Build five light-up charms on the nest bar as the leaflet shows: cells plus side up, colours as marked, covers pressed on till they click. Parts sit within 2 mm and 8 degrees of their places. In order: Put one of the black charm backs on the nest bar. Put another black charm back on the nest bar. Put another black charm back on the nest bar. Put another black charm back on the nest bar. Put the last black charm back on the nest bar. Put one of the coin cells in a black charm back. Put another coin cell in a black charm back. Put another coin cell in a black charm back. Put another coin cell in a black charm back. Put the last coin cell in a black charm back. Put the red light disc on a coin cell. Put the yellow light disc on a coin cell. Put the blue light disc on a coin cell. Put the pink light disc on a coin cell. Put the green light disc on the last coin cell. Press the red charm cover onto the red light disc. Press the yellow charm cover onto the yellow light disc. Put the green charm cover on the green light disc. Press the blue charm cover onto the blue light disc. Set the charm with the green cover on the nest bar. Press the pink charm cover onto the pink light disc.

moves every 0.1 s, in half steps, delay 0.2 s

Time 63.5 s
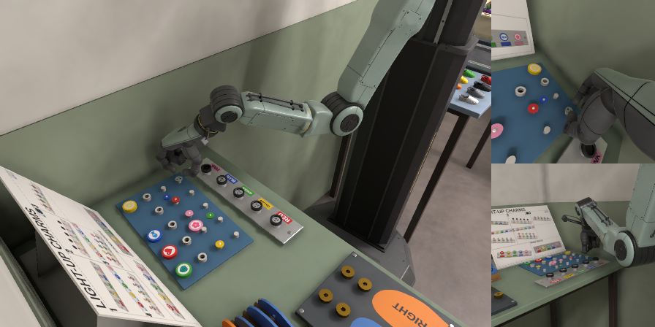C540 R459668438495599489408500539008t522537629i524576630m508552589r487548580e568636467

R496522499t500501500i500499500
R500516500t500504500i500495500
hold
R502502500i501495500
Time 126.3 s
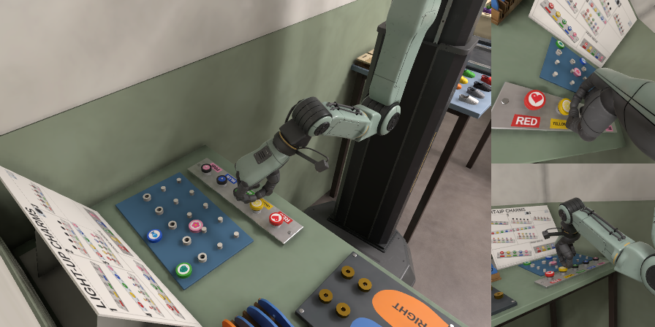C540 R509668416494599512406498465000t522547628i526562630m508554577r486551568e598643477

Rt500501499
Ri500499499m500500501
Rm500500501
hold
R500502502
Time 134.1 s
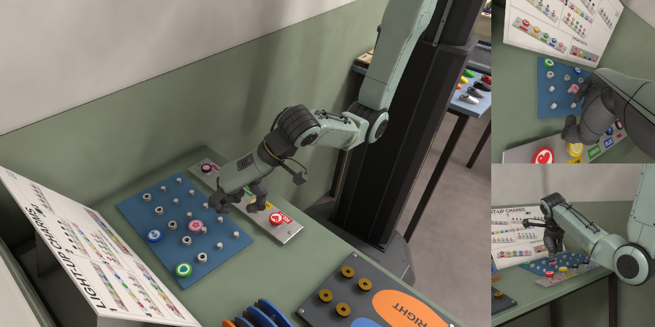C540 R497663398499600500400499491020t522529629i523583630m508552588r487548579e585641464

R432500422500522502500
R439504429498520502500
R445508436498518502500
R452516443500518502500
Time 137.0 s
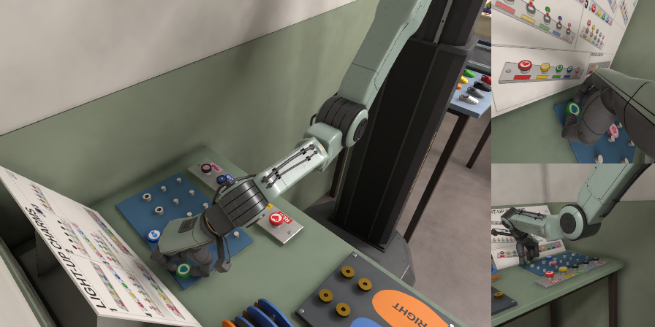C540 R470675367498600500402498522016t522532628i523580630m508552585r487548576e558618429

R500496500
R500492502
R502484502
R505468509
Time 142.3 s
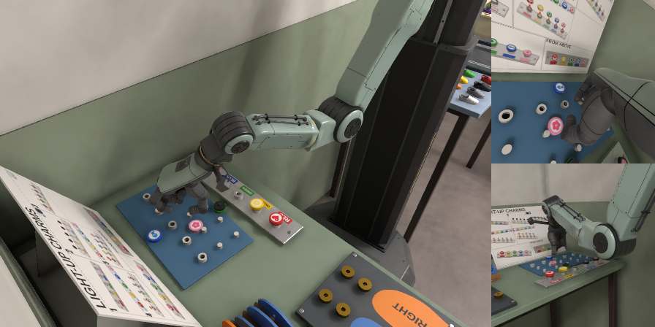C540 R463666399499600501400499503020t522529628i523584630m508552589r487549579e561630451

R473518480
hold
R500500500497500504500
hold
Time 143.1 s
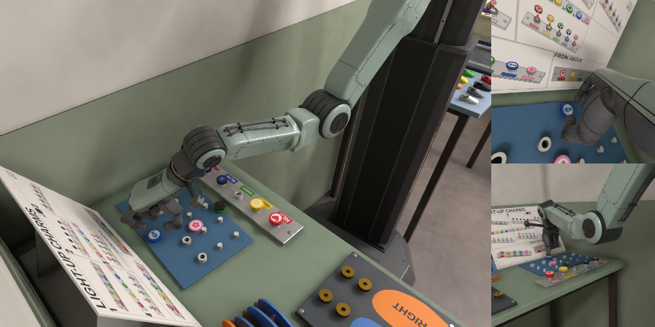C540 R451669391498600500400498496020t522529628i523584630m508552589r487549579e552623446

R496522497
R500516500t500504501i500496501
R502510500
Rt500504500i501495500
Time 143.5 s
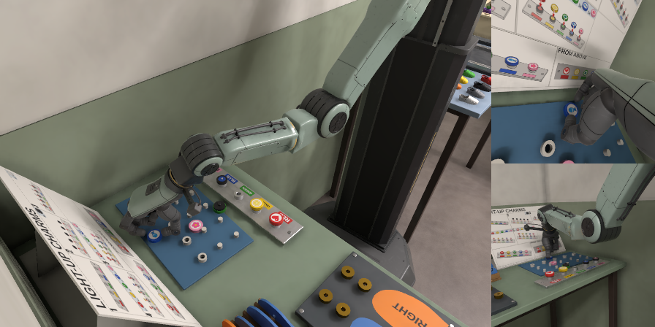C540 R449674390498600500400498496020t522529628i523584630m508552589r487549579e551622445

Rt500499499i500499499
Rt500500499i500498499m500500498r500500498
Rm500500496r500500497
R500500500t500502500r500500496
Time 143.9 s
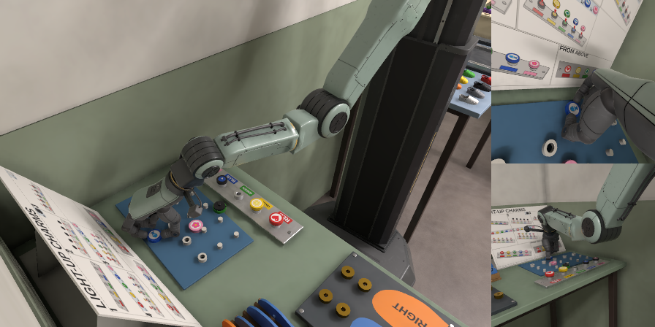C540 R450675390498600500400498496016t522531629i523580631m508552589r487549579e551622445

Ri500498500m500500496r500500497
Rm500500497r500501497
R500498500i500497499
R500496500m500500499
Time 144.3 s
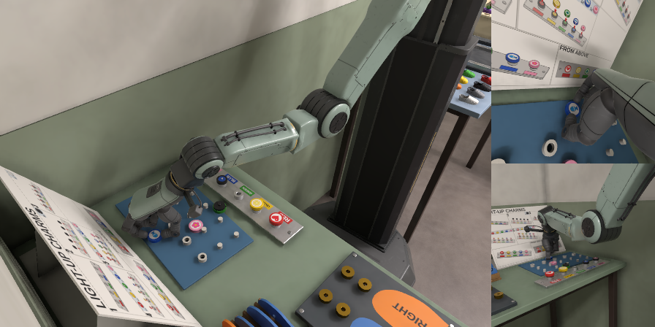C540 R450675390498600500400498496016t522531629i523580630m508552585r487549575e551622445

R500492500
R500486500
R507470509t500502499
R515454520
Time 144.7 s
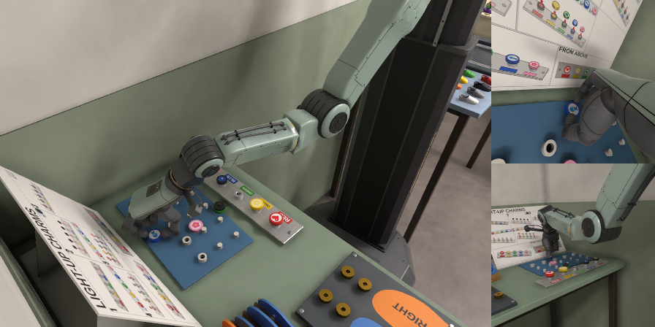C540 R450674390498600500400498496015t522532629i523579630m508552583r487550573e551622445

R534460543500498500500
R555480566
R567494580500498498500
R569498585502496498500
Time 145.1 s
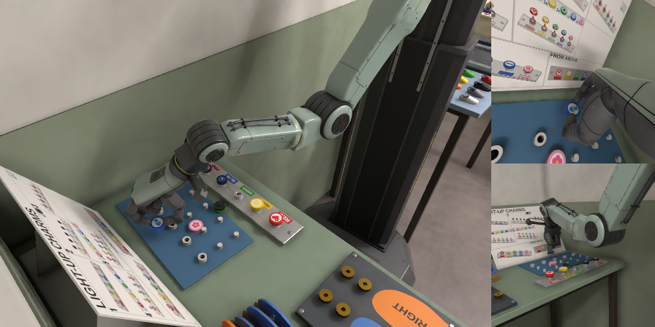C540 R453667395498600500400498496015t522532629i523580630m508552583r487550573e555626449

R569502585
R571504585500498498500
R571502585500498498500
R571502585500496498500
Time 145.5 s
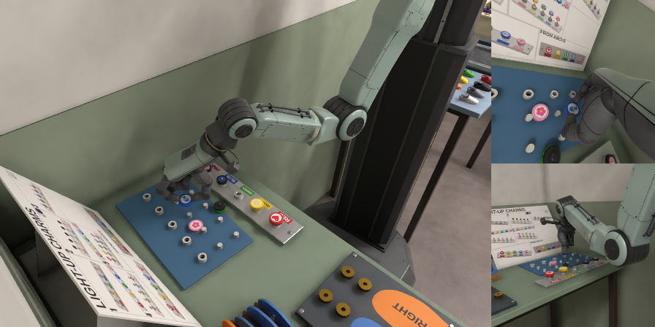C540 R468666413497600500400497494015t522532629i523580630m508552583r487550573e570636461

R562502576
R548502559502498498500
R529502535
hold
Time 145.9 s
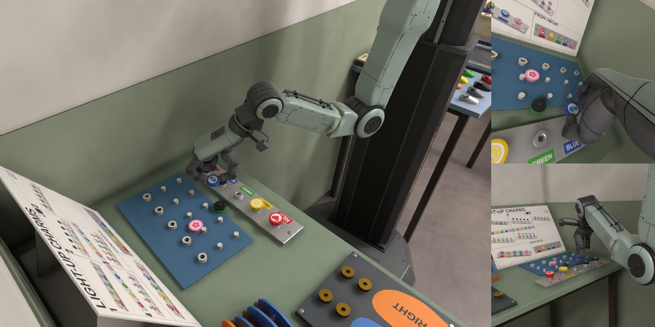C540 R483666431497600499400497492015t522532629i523580630m508552583r487550573e586642473

R502500502
hold
hold
hold
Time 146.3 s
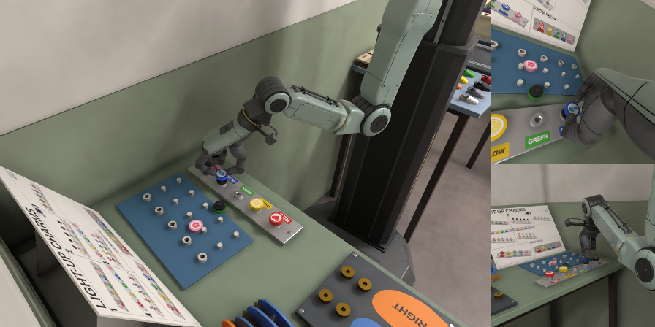C540 R487666435498600500400498491015t522532629i523580630m508552583r487550573e590643475

hold
hold
hold
R500510502488500500500t500503499i500497499m500500499
R501518504478500501500i501496499m500501498r500500498
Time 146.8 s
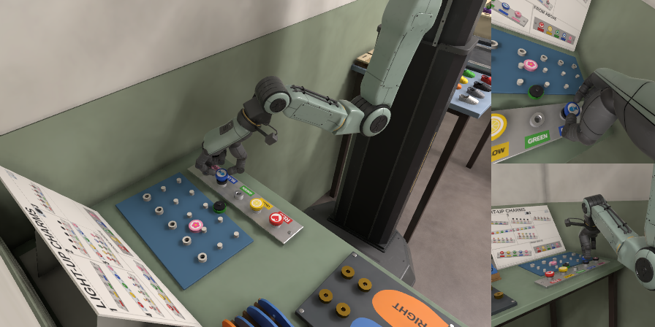C540 R487666436498600500400498491015t522532629i523580630m508552583r487550573e590643475

R501518504484500502500t501504499m500501497r500501497
R500512502m500501497
R500514500498500502500i500496499r500501498
R500514498m500500498
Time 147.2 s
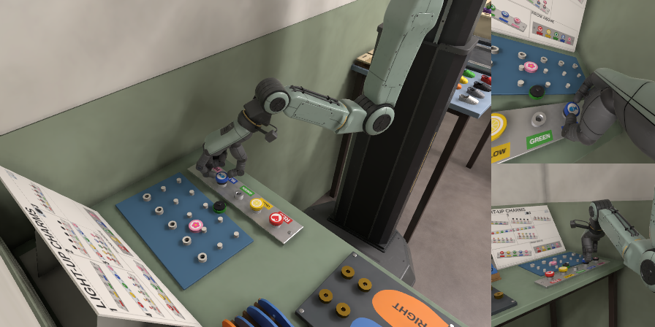C540 R487669436497599489400496491015t523532629i523579631m508553580r487550571e594643477

R502516500
R502522500
hold
R500520500
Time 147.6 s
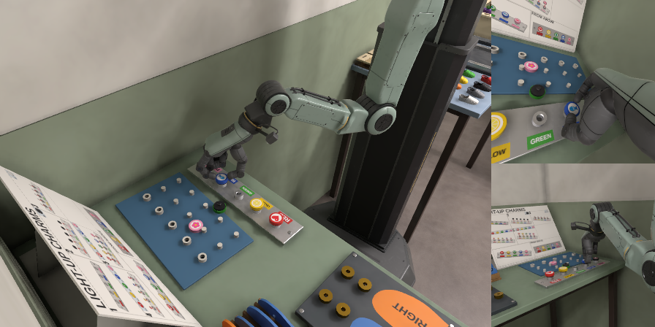C540 R487670436496599488401495491016t523532629i523580630m508554578r487551570e595643478

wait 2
R500508500t500502500i501498500
R500500500t499500500i500499500
R500500500t500499500i500501500
R500498500
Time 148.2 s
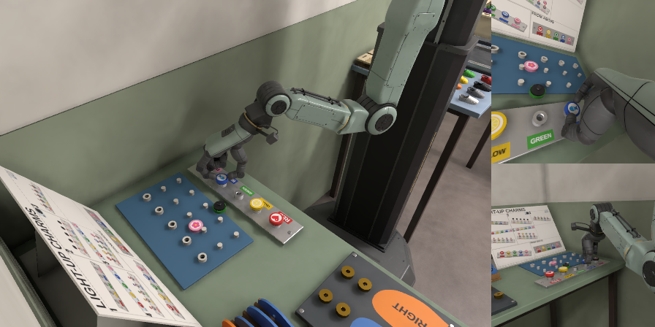C540 R487670436496599488401495491016t523532629i523580630m508553578r487551570e595643478

Rt500498500i499502500
R500496500t500499500i500501500m500500502r500499502
R500484500t500496500i500504500m500499506r500498505
R500472498500498498500t500499500i500502500m500499508r500499506
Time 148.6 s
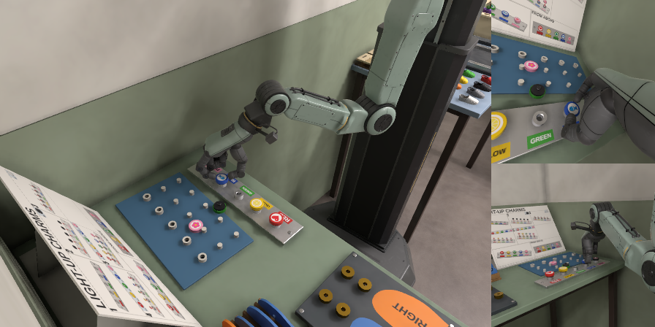C540 R487670436497599489400496491017t523531629i523581630m508553578r487551570e595643478

R499474492497488495500t499499500i499502500m500500507r500499506
R498482486491478493500m500500505r500499505
R497488477485470490500m500500503
R496494469484462488500m500500502
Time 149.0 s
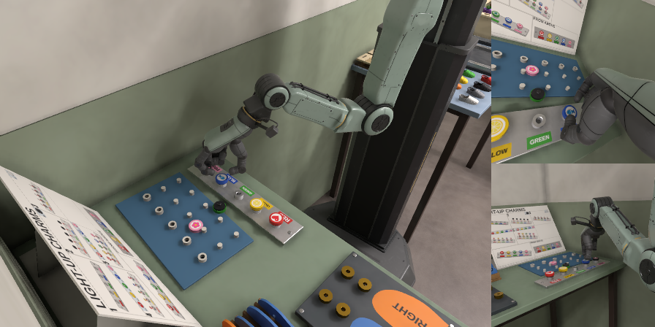C540 R487665435499599487401497487020t523529629i523584630m508552586r487549576e592643477

R495498461482454485500r500500501
R494500455478450483500
R495504453476450482500
R494508455478450483500
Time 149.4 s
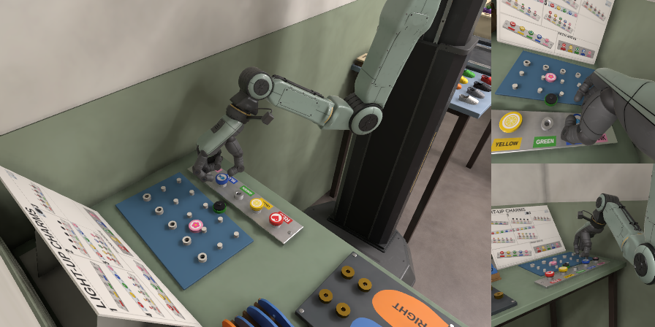C540 R487664428513597478408503460021t522529629i523584630m508553589r487548579e583641476

R496512459480454485500
R497516465482460485500
R499518476486470488500
R498516486489478492500
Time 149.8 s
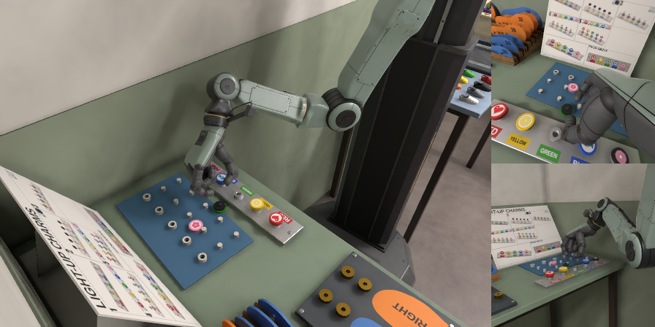C540 R487665418534590472430504429021t522529629i523584630m508553589r487548580e567637474

R499510492494488497500
hold
hold
hold
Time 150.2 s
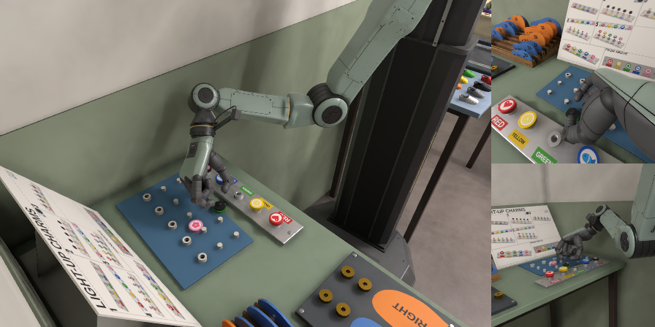C540 R487668414545585472444502417021t522529629i523584630m508553589r487548580e559633473

R498514498
R497528495
R496530497
R498526500500500500500
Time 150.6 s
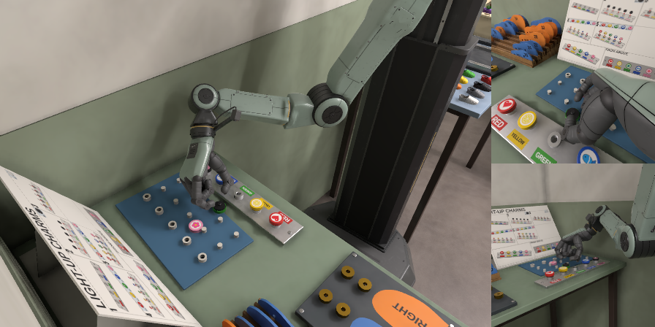C540 R487669414544585472444501417021t522529629i523584630m508553589r487548580e559633473

R500518500
R502512500
R500506500
hold
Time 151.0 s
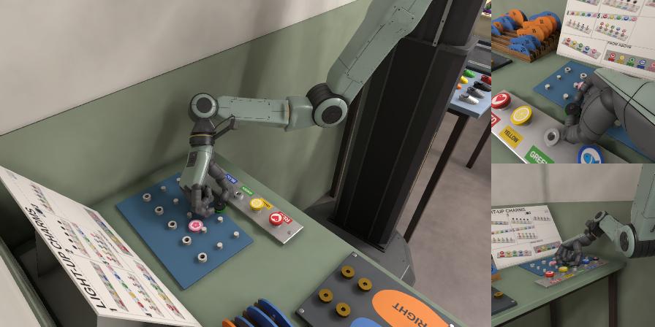C540 R486675413545585472444502417021t522529629i523584630m508553589r487548580e558633473

hold
Rt500502500i500499500
Rt500505500i500496500
hold
Ri500496501
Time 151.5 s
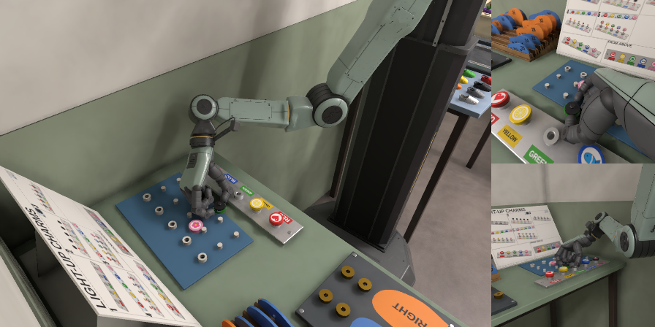C540 R486676413545585472444502417020t522529629i523584630m508553589r487548580e559633473

Rt500498500i500499500
Rt500499499i500499499m500500498r500500498
Rm500500496r500500496
Rt500502499i500498499
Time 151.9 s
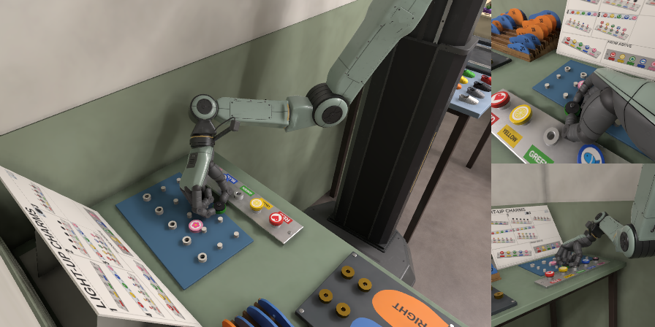C540 R486675413545585472444502417017t522531629i523581631m508553589r487548580e559633473

Ri500498500m500500496r500500497
Rr500501497
Rm500500498
Ri500498499
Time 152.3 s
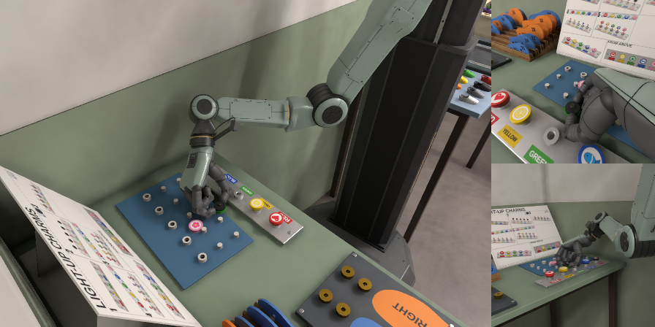C540 R486676413545585472444502417016t522532628i523580630m508553584r487548575e559633473

Rt500501500m500500499
hold
R500498500
R500494500
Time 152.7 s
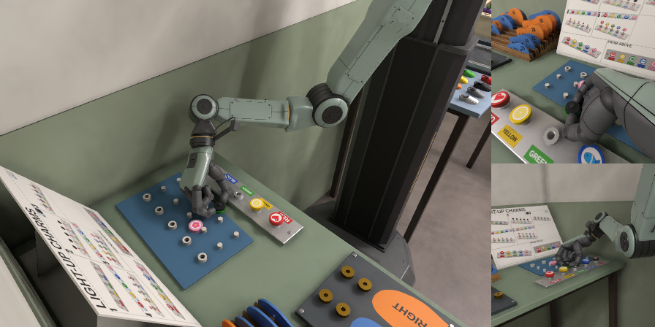C540 R486675413545585472444502417016t522532628i523580630m508553583r487549573e559633473

R500490500
R500488500
R500484498
R498482498
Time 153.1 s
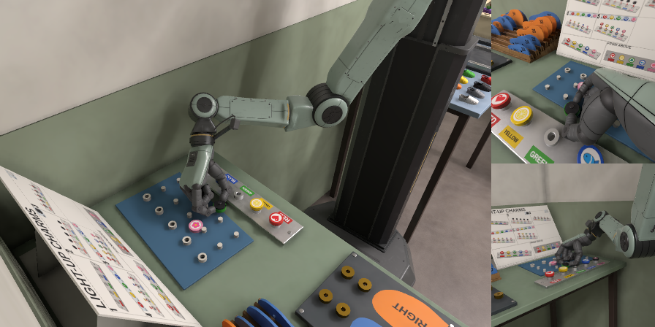C540 R486674413544585472444502417015t522532629i523580630m508553582r487549573e559633473

R498488498
hold
hold
hold
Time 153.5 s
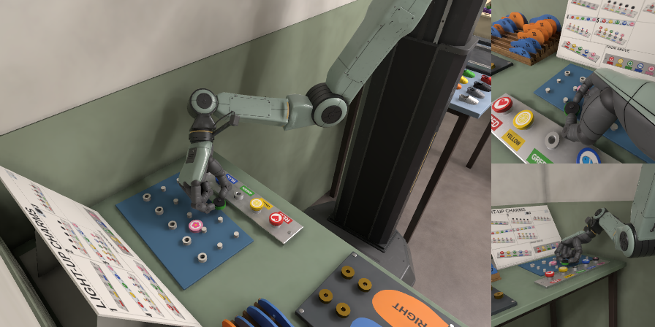C540 R486671413545585472444502417015t522532629i523580630m508553582r487549573e558633472

R500494500
R500488500502500500500
R498486500510506503500
R498488500519512509500
R496488499524516514500
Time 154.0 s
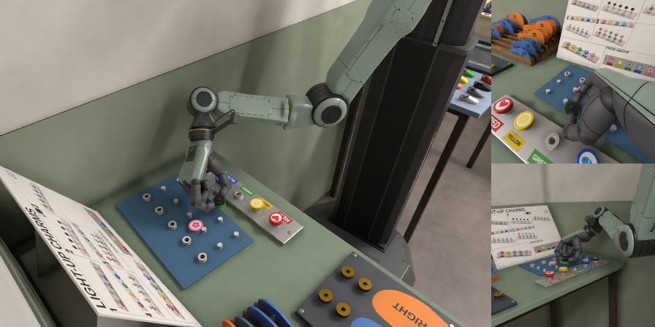C540 R486670413544586473444503417015t522532629i523580630m508553582r487549573e558633472

R494490501528518514500
R490494501534518517500
R488496500536520519500
R486496500540524520500
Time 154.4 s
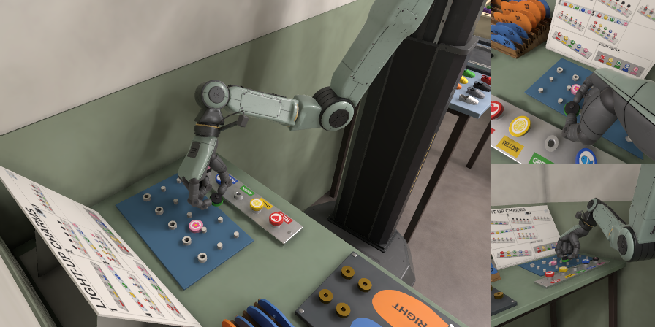C540 R484668414532593486433512427015t522532629i523580630m508553582r487549573e562635470

R486496502544526520500
R484498502545526523500
R482500499547526525500
R482502499547526525500
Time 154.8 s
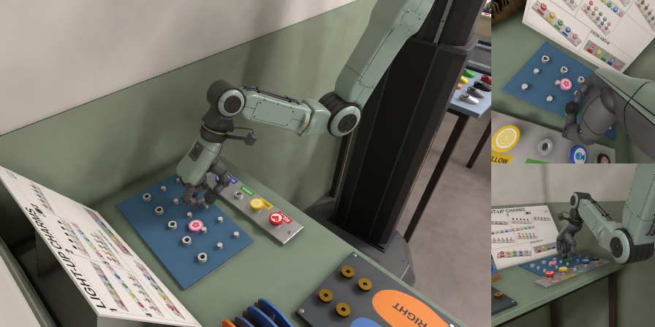C540 R480667415518598511418521446015t522532629i523580630m508553582r487549573e565635464

R482504501547528523500
R480504501547528523500
R480504499547526523500
R484506498543524522500
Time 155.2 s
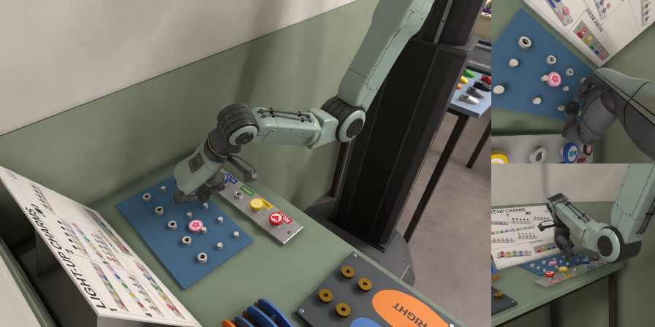C540 R476667417507591541406520473015t522532629i523580630m508553582r487549573e565633455

R486510500538520520500
R486510502534518517500
R488508502530516514500
R490508499525514512500
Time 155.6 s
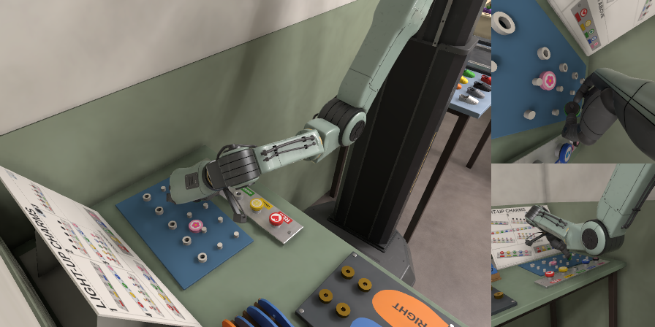C540 R472668418504575566401509495015t522532629i523580630m508553582r487549573e563628445

R492508501521512511500
R496504501513506508500
hold
R500500502
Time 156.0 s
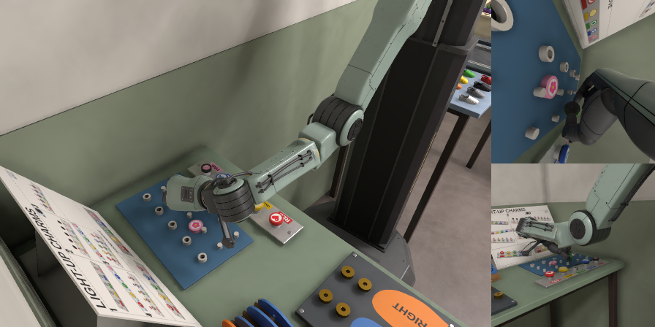C540 R469669419505562578400500506015t522532629i523580630m508553582r487549573e558622436

hold
hold
R500508500
R500516500
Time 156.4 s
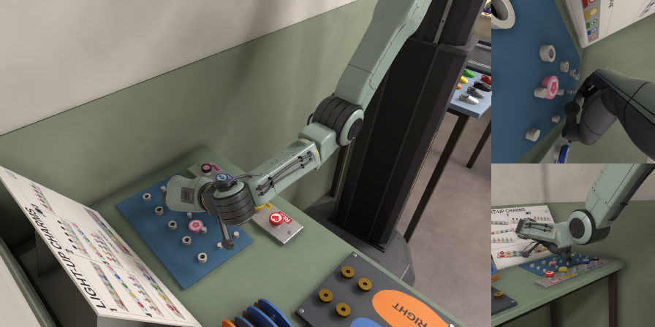C540 R469669419505562579400500506015t522532629i523580630m508553582r487549573e557621436

R498514500
R498508500500502500500
R499504496
R499502494
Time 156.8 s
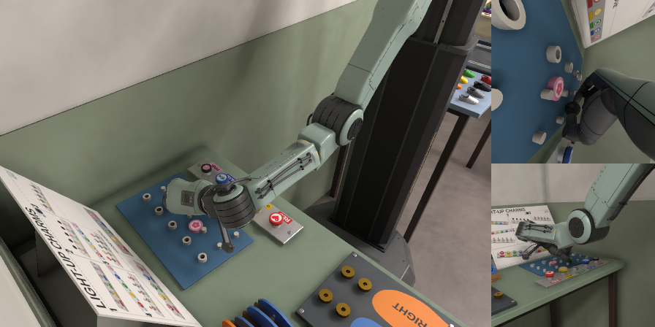C540 R469671419505562579400500506015t522532629i523580630m508553582r487549573e557621435

R499502492t501502499i500498500
R499502492
R499502492
R499502490
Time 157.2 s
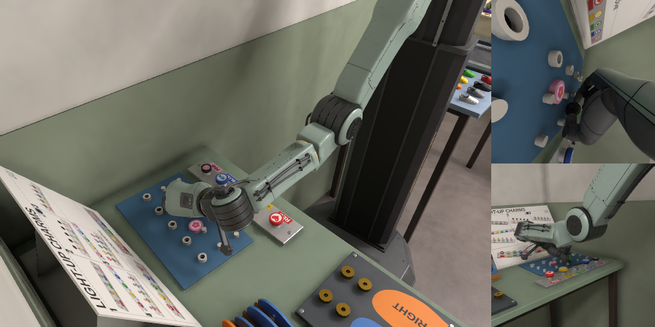C540 R469672418505562579400500507015t522532628i523580630m508553582r487549573e556620434

R499502490
R499500492
R501500496
R502500498
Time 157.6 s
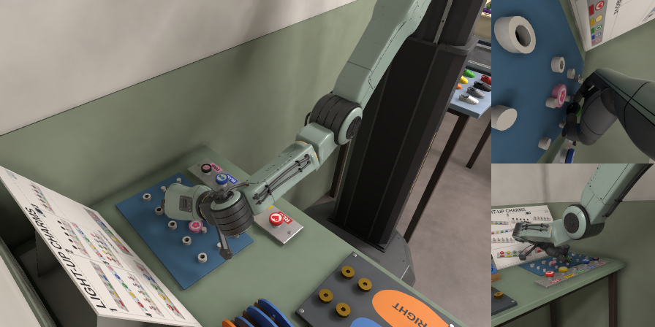C540 R469672416505562579400500507015t522532628i523580630m508553582r487549573e555618432

hold
hold
Rt500501500
Ri500499500
Rt500499500i500501500
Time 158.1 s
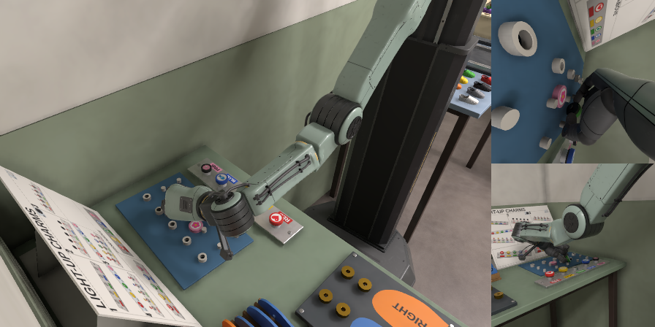C540 R469672415505562579400500507015t522532628i523580630m508553582r487549573e555618432

hold
Rt500499500i500502500
Rt500498500
Rt500496500i499504500m500500503r500499503
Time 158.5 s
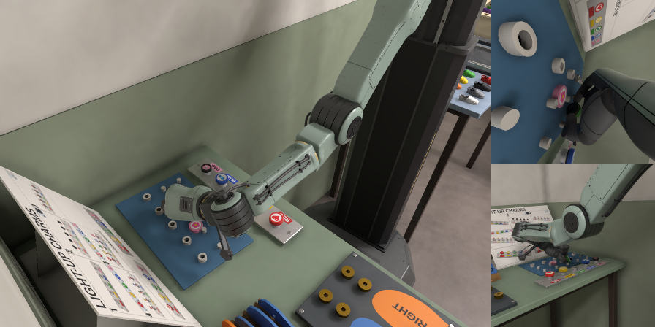C540 R469672415505562579400500507016t522532629i523581630m508553582r487549573e555618432

Rm500500505r500499504
Rm500500505r500499505
Rt500499500i500501500m500500504r500500503
Rr500500502
